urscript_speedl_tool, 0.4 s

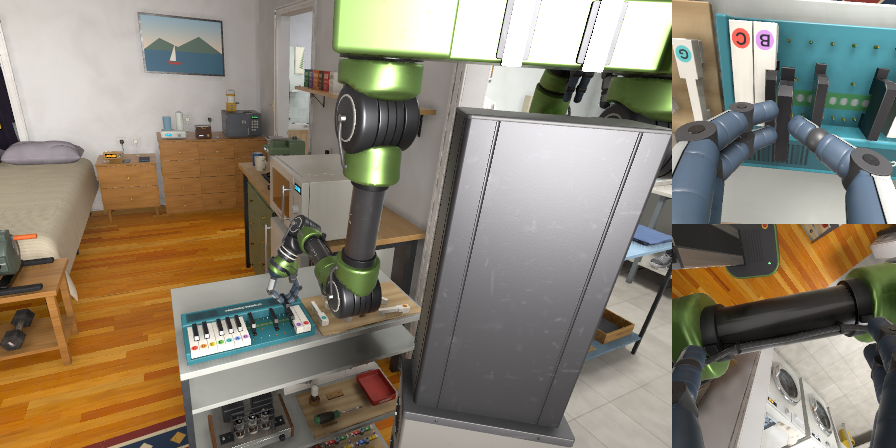R 520 30 824, 0 100 0, 15 0 99, 126, tips 0 -75 146, 12 74 147, -12 74 147. L -117 685 1018, 5 100 3, -92 6 -39, 7, tips 0 12 144, 12 -13 146, -12 -12 146. Base. Camera 1641, 2 38 92, 100 -6 0

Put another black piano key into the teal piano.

speedl(in_tool([0.000, 0.000, 0.000, 0.00, 0.00, 0.00]), a=5) # right
rq_move(0) # right
set_thumb([0.000, 0.000, 0.000]) # right
set_index([0.000, 0.000, 0.000]) # right
set_middle([0.000, 0.000, 0.000]) # right
speedl(in_tool([-0.003, 0.011, 0.019, 0.01, 0.01, 0.00]), a=5) # left
rq_move(255) # left
set_thumb([0.000, 0.000, 0.000]) # left
set_index([0.000, 0.000, 0.000]) # left
set_middle([0.000, 0.000, 0.000]) # left
set_base([0.000, 0.000, 0.000])
